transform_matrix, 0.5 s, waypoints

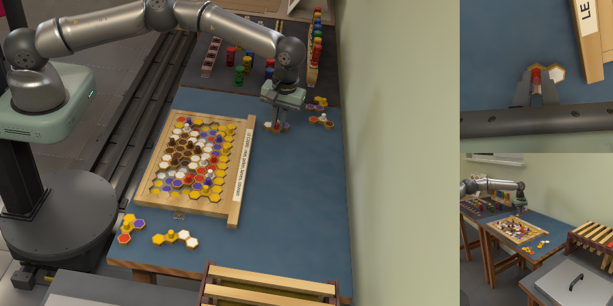R 741 -4 24, 0 0 -100, -97 26 0, 11. Base. Camera 700 -995 779, -7 74 -67, 99 14 6
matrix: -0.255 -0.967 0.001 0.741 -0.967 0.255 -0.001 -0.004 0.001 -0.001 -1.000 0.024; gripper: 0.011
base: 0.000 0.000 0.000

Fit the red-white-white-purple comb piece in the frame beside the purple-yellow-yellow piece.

matrix: -0.230 -0.973 0.000 0.739 -0.973 0.230 -0.001 -0.005 0.001 -0.001 -1.000 0.047; gripper: 0.000
